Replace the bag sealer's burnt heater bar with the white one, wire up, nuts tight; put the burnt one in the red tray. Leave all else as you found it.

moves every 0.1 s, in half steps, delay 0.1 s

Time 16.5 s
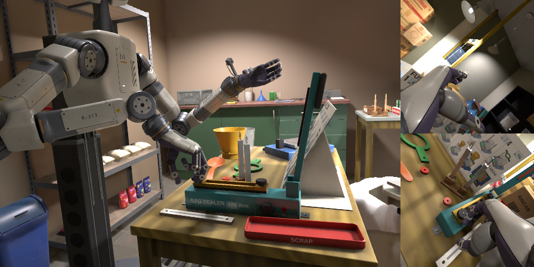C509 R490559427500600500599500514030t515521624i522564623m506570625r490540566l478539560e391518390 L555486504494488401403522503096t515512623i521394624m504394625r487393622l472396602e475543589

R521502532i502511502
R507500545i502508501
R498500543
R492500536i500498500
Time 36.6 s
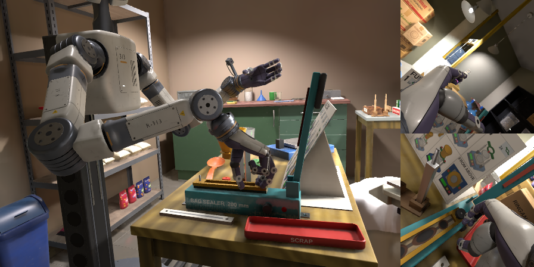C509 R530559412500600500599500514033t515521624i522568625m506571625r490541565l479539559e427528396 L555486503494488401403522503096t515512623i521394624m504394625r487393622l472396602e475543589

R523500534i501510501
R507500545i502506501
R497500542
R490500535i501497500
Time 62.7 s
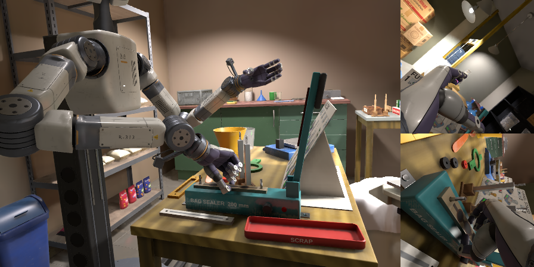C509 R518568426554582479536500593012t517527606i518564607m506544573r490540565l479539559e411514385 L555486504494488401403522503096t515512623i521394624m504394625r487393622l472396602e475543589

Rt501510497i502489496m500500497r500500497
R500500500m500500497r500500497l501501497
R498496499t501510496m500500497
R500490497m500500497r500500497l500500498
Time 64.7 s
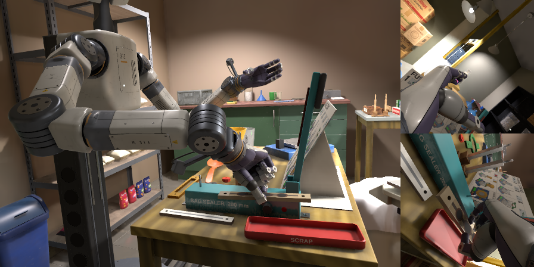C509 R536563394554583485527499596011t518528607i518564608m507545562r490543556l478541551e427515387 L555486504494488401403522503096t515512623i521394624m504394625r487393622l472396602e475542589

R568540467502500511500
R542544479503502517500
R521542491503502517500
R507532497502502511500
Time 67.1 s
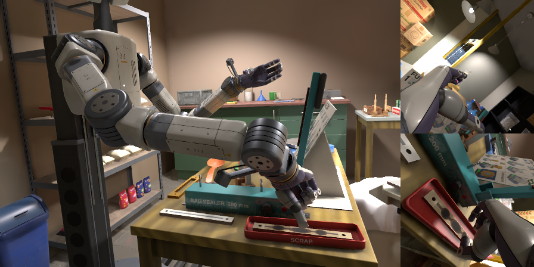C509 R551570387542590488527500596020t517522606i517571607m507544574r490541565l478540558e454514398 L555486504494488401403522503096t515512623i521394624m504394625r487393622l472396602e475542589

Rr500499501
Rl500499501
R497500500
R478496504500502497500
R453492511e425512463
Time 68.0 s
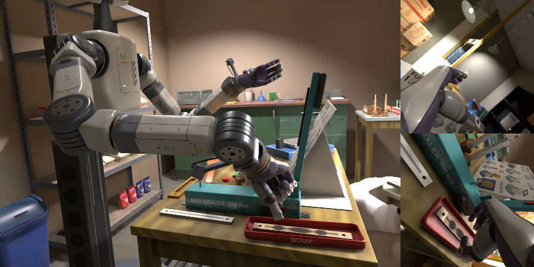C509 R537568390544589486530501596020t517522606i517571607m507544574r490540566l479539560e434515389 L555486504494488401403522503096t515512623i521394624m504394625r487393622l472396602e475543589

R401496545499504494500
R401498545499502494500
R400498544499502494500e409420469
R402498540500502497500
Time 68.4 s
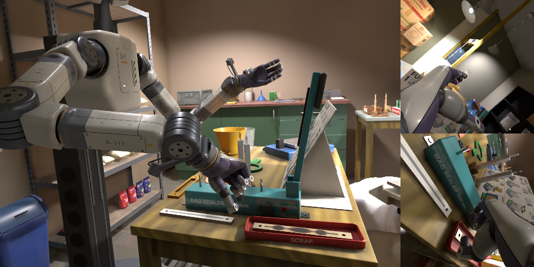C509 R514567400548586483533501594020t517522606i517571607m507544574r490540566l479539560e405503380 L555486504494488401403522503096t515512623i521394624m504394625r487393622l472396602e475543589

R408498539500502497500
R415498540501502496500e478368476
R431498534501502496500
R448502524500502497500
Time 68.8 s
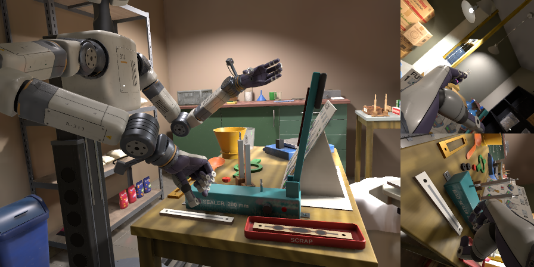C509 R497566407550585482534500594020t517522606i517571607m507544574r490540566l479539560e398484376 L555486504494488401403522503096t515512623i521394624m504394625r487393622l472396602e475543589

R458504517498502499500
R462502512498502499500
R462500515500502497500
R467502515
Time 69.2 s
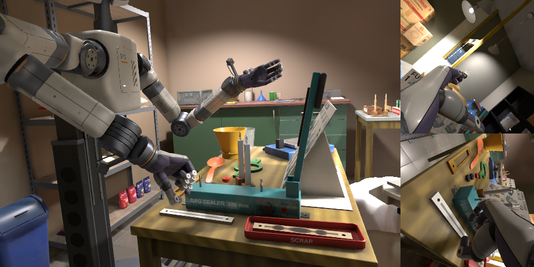C509 R487566411551584480536501593020t517522606i517571607m507544574r490540566l479539560e401469375 L555486504494488401403522503096t515512623i521394624m504394625r487393622l472396602e475543589

R474506516
R479510515500502500500
R483512517
R484510516
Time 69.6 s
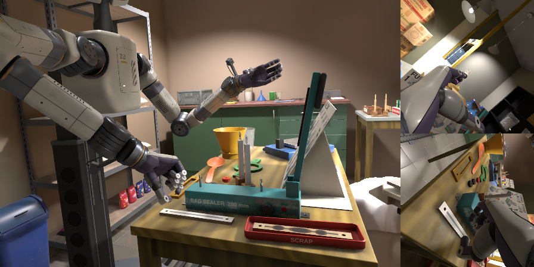C509 R482567414551583480537500593020t517522606i517571607m507544574r490540566l479539560e397469375 L555486504494488401403522503096t515512623i521394624m504394625r487393622l472396602e475543589

R481510516498500499500
R481510516e479516505 Le499500502
R484512516500502497500e479520505 Le499500502
R487514518e483524503 Le499500502
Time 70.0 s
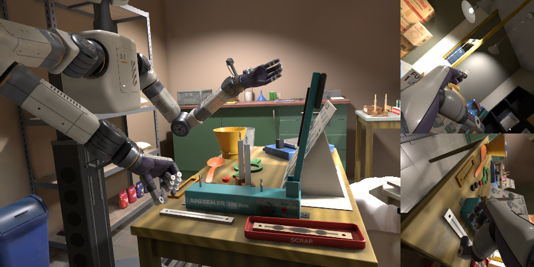C509 R478569417552583479537501593020t517522606i517571607m507544574r490540566l479539560e395471376 L555486504494488401403522503096t515512623i521394624m504394625r487393622l472396602e475543589

R486518522
R489520522
R492518519501500498500
R495510511
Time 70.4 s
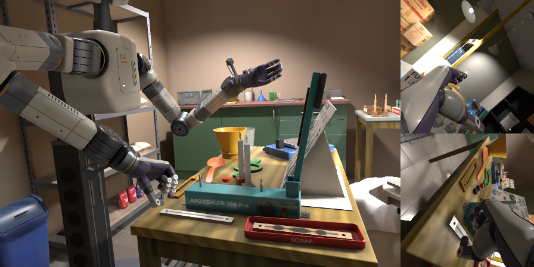C509 R476572421552582478538500593020t517522606i517571607m507544574r490540566l479539560e393476376 L555486504494488401403522503096t515512623i521394624m504394625r487393622l472396602e475542589

R496504505
hold
hold
hold
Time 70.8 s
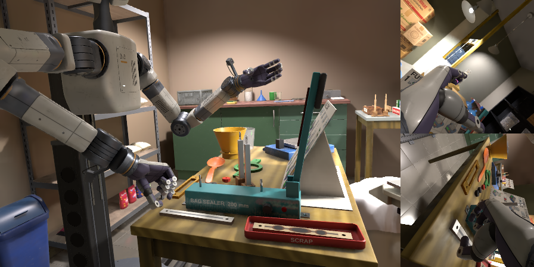C509 R475573422553582478538500593020t517522606i517571607m507544574r490540566l479539560e392477376 L555486504494488401403522503096t515512623i521394624m504394625r487393622l472396602e475542589

R500512500
R500522500e535496493 Le500502497
R503526500
R502526504500500500500
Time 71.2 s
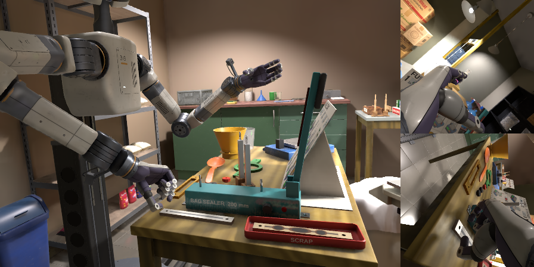C509 R475575422553582478538501592020t517522606i517571607m507544574r490540566l479539560e396477375 L555485504494488401403522503096t515512623i521394624m504394625r487393622l472396602e475542589

R501528506
R500520500
R500514500
R500508500
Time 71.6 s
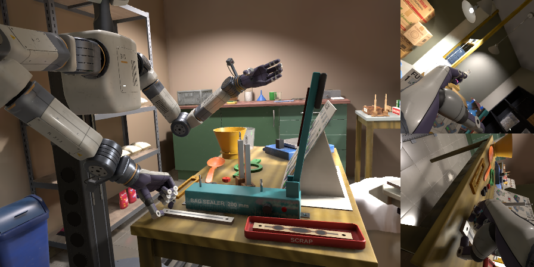C509 R475581422553582478538500592020t517522606i517571607m507544574r490540566l479539560e403477375 L555486504494488401403522503096t515512623i521394624m504394625r487393622l472396602e475543589

hold
hold
Rt501505500i500496501
hold
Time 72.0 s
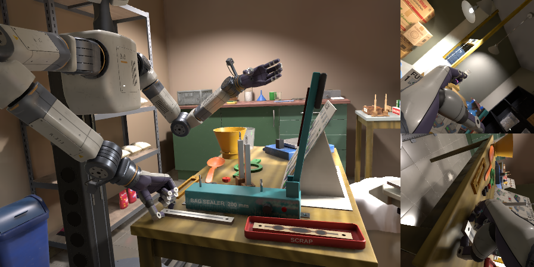C509 R475581423553582478538500592020t516523606i517571607m507544574r490540566l479539560e403477375 L555486504494488401403522503096t515512623i521394624m504394625r487393622l472396602e475543589

Ri501495500
Ri500495500
Rt500501500i500495500
Rt500502500i500495500
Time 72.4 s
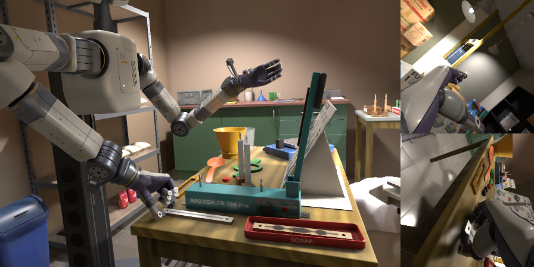C509 R475581423553582478538500592012t517527606i517566607m507544574r490540566l479539560e403478375 L555486504494488401403522503096t515512623i521394624m504394625r487393622l472396602e475543589

Rt500498500i500499500
Rt500501499i500498499m500500499r500500499l500501499
Rt501504498i501496498m500500497r500500497l501500497
R498504499t501505498i501495498l501500497
Rm500500497r500500497l501500497
R497502493500498500500t500505499i501494499m500500497r500500497l501500497
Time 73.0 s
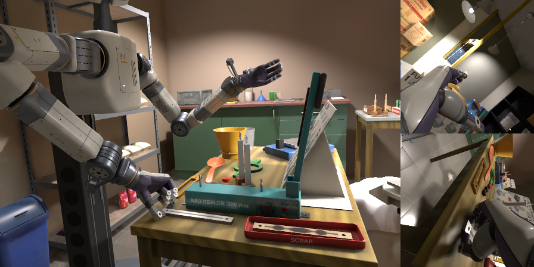C509 R475581423553582478538500592011t517528605i518565607m507544571r491540563l479539557e404478375 L555486504494488401403522503096t515512623i521394624m504394625r487393622l472396602e475543589

R493500485m500500497
R491500479500498500500m500500497r500500497l500500498
R489500477
R492500477500498500500m500500497r499500497l500501498
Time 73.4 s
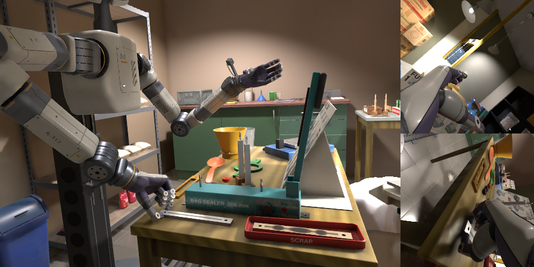C509 R474581420553582479537500593011t517529606i518565608m507544568r491540560l479539554e400477375 L555486504494488401403522503096t515512623i521394624m504394625r487393622l472396602e475543589

R492500480t500503499i500496499m500500497r499501498
R497500488t500501499i500497499l500501499
Rm500501500r500502500l500501500
hold
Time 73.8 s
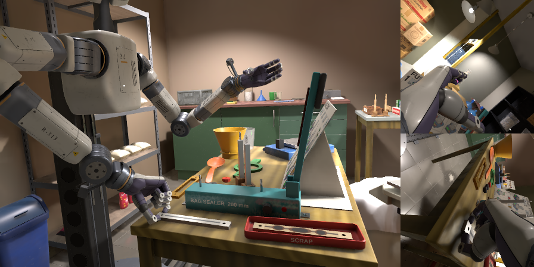C509 R473581417554582479536500593011t517529606i517565608m507544565r490540558l479540552e397477375 L555486504494488401403522503096t515512623i521394624m504394625r487393622l472396602e475543589

Rm500500502r500501501l500500501
Ri500498499m500500501
R498500499500498500500i500499500
Rt500499500i500501500m500500499r500500499l500500499
R500500500500498500500t500496501i500503500
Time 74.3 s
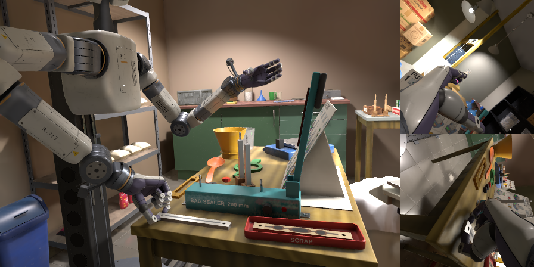C509 R473581417554582480536500593011t517529606i517565608m507544566r490542559l478541553e397477375 L555486504494488401403522503096t515512623i521394624m504394625r487393622l472396602e475543589

R503500500500498500500t499494500i499505500
R520500492t499493501i499507500m500499503r500499503l501499502
R543500482t499496500i499504500m500500506r500498503l501499504
R564498472500504500500t500499500m500500506r500499506l500499503e540508496
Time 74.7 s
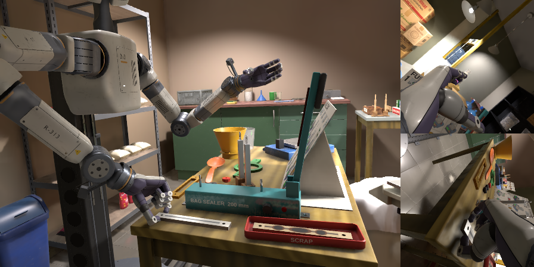C509 R474581416554582480535500594020t517522607i517571608m507544566r490541559l478540553e398477375 L555486504494488401403522503096t515512623i521394624m504394625r487393622l472396602e475543589

R577498469m500500505e542512496 Le503502500
R571500473500504500500r500501503l500500502
R558500478m500500502r500500502
R536500484
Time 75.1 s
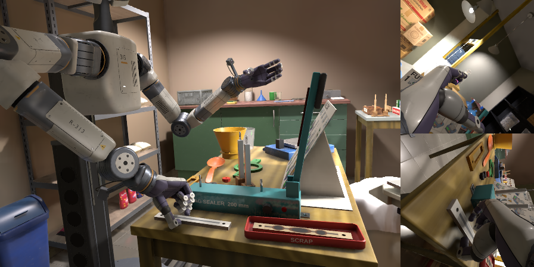C509 R490581410553582479537500593022t517521607i517572608m507543573r490540565l478539557e409479374 L555486504494488401403522503096t515512623i521394624m504394625r487393622l472396602e475543589

R513504492500502500500l500500502
hold
hold
R498504499l501500501
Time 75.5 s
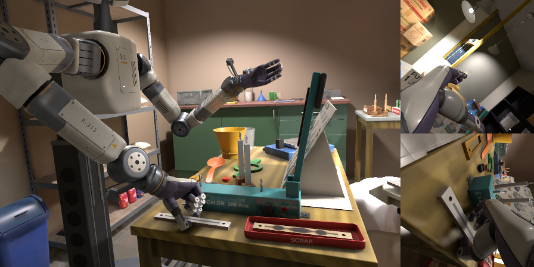C509 R493581409553582479538500593021t516521606i517572608m507544574r490540566l478539559e411479374 L555486504494488401403522503096t515512623i521394624m504394625r487393622l472396602e475543589

hold
hold
Rt501505500i501496500
Ri501495500
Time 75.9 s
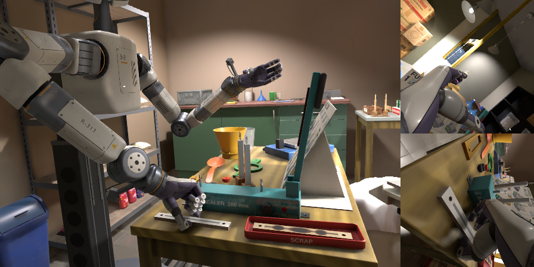C509 R493581409553582479538500593021t516522606i517572607m507544574r490540566l479539560e411479374 L555486504494488401403522503096t515512623i521394624m504394625r487393622l472396602e475543589

hold
Ri501495500
Ri500495500
Rt500502500
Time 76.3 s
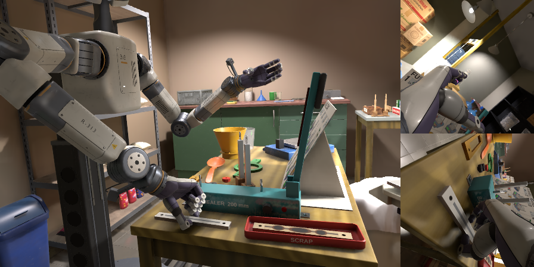C509 R493581409553582479538500593014t517526606i517567607m507544574r490540566l479539560e411479374 L555486504494488401403522503096t515512623i521394624m504394625r487393622l472396602e475543589

Rt501503500i501496501
Rt501499500i500500501
Rt501502499i501497499m500500499l500500499
Rt501507497i501493497m500500497r500500497l500500497
Rt501510496i502490495
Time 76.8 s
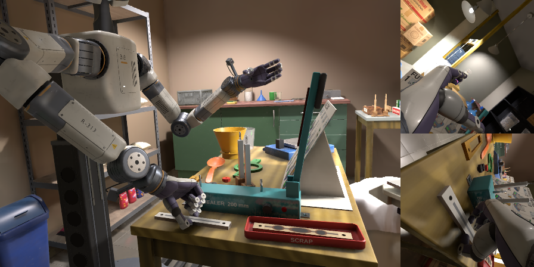C509 R493581409553582479538499593012t517527606i518565607m507544573r490540566l479539559e411479374 L555486504494488401403522503096t515512623i521394624m504394625r487393622l472396602e475543589

R498500496m500500497r500500497l501500497
R498496496t501510497i502489496m500500497r500500497l501501498
R497488498m500500497r500500497l500500498
R499482502t500507497i501492497m500500497r500500497l500500498
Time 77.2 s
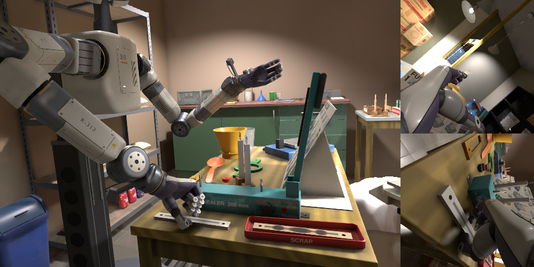C509 R493581408553582478538500593011t518528606i518564608m507544569r490540561l479540555e410479374 L555486504494488401403522503096t515512623i521394624m504394625r487393622l472396602e475543589

R500474500t500504498i501495498m500500497r500500497l500500498
R501470498m500500497l500501498
R501468498t500505498i501494497m500500497r500501498l500501498
R503472502t500506497i501492496
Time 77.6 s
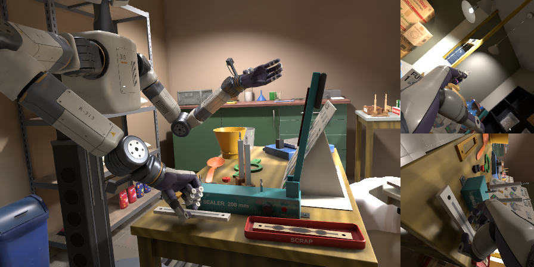C509 R493575408553582478538500593011t518528607i518564608m507544565r491540558l479540553e408476374 L555486504494488401403522503096t515512623i521394624m504394625r487393622l472396602e475543589

R503474502t500508497i501491496m500501498r499501499l500501499e483496500
R506474502t500509496i501490495r499501499l500501499e479502502
R506474502t500510496i501489495e474508501
R509468501t500510495r500502499e479502502
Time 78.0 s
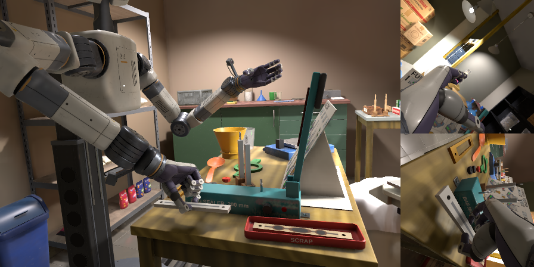C509 R494570409553582479537500593011t518528607i518564608m507545563r490541557l478542551e405475374 L555486504494488401403522503096t515512623i521394624m504394625r487393622l472396602e475543589

R507472500e483502503
R508474503e487502501
R520464510500498500500
R539452518
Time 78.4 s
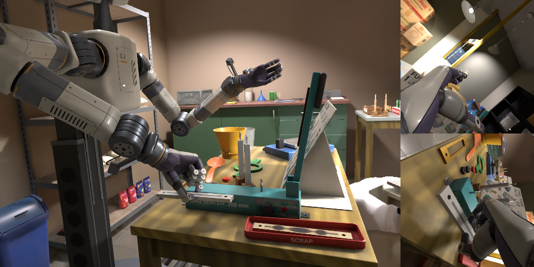C509 R496564409553582479538500593011t518528607i518564608m507545563r490543556l478542551e401475375 L555486504494488401403522503096t515512623i521394624m504394625r487393622l472396602e475542589

R554454531e542488496
R560466543e562490496 Le503502500
R565482549499500502500e577496499 Le502498501
R565498554e582504502 Le499496502
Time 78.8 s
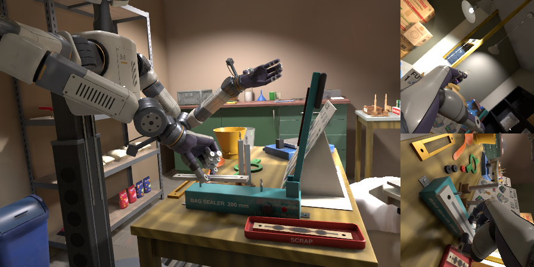C509 R507556416554582479537500593011t518528607i518564608m507545563r490543556l478542551e409473374 L555486504494488401403522503096t515512623i521394624m504394625r487393622l472396602e475543589

R558506546501498498500e571514507
R544510534
R526508519
hold
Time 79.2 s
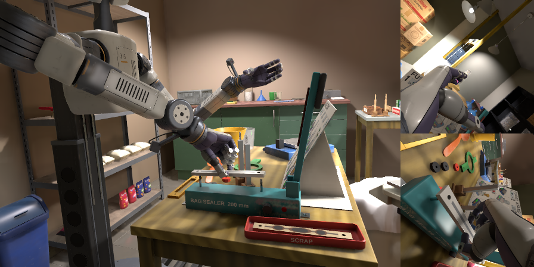C509 R518557425554582479536500593011t518528607i518564608m507545563r490543556l478542551e424475375 L555486504494488401403522503096t515512623i521394624m504394625r487393622l472396602e475542589

hold
hold
hold
R502500501500500503500
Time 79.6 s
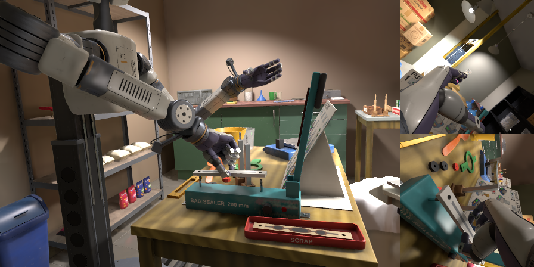C509 R518558426554582479536500593011t518528607i518564608m507545563r490543556l478542551e425476375 L555486504494488401403522503096t515512623i521394624m504394625r487393622l472396602e475542589

R503500500503498507500
R503500500503496507500e509494501
R503498500503496507500
hold
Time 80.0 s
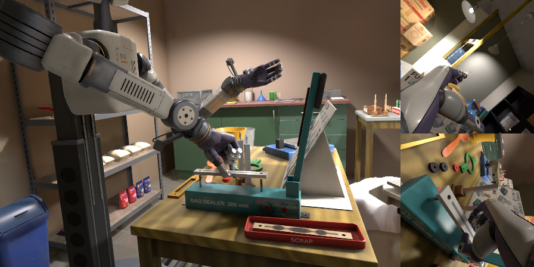C509 R519558426551584481534500594011t518528607i518564608m507545563r490543556l478542551e427475376 L555486504494488401403522503096t515512623i521394624m504394625r487393622l472396602e475542589

hold
hold
R498502499
R498504499
R498504499
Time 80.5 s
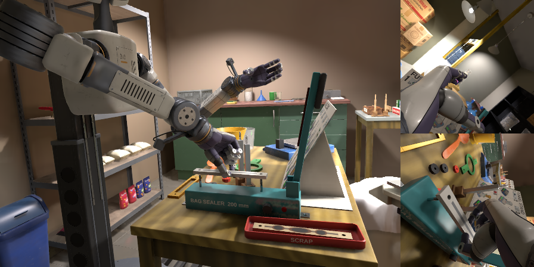C509 R519558426550585482534500594011t518528607i518564608m507545563r490543556l478542551e427475376 L555486504494488401403522503096t515512623i521394624m504394625r487393622l472396602e475543589

R500504500
R500506500
R500510500e502508501
R500512500e497516500
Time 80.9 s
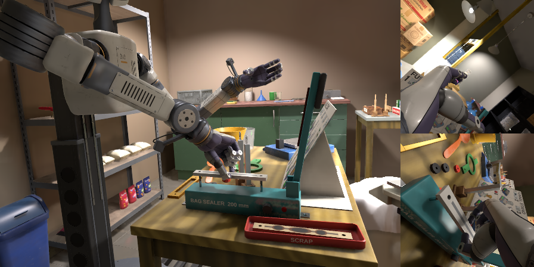C509 R518559426550585482534500594011t518528607i518564608m507545563r490543556l478542551e428475376 L555486504494488401403522503096t515512623i521394624m504394625r487393622l472396602e475543589

R500516500
R500518500
R500520500500500497500t499510496i502488494
R500524500
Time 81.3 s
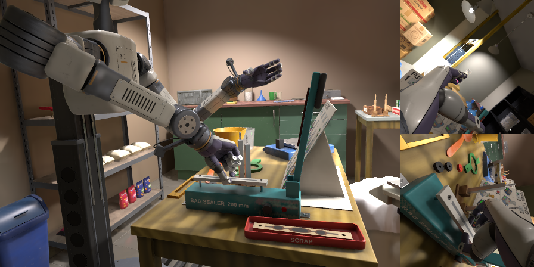C509 R519563426550585482534500594011t518528607i517564608m507545563r490543556l478542551e428478376 L555486504494488401403522503096t515512623i521394624m504394625r487393622l472396602e475543589

R499524502
R500520500
R500514500
R500508500
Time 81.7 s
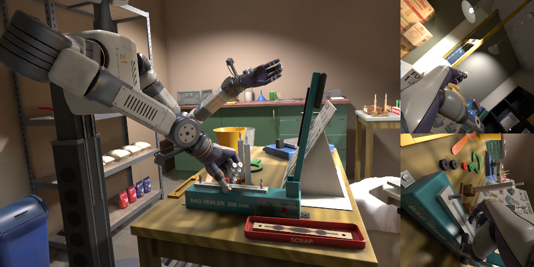C509 R519567426551584482534500594011t517529607i517564608m507545563r490543556l478542551e430480376 L555486504494488401403522503096t515512623i521394624m504394625r487393622l472396602e475543589

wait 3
Rt500505498i501494497
R498502499t500500501i500499500
Rt500498500i500502500
Rt499495501i499504500
